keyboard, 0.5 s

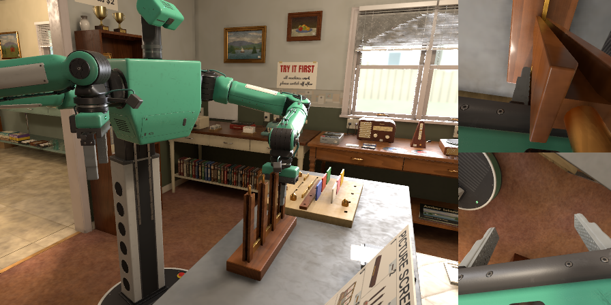R -289 207 671, 0 100 0, 20 0 -98, 110. L 168 417 973, -1 100 0, -89 -1 45, 14. Base. Camera 527, 0 25 97, 100 -1 0

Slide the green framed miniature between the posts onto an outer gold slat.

L> r51 s1
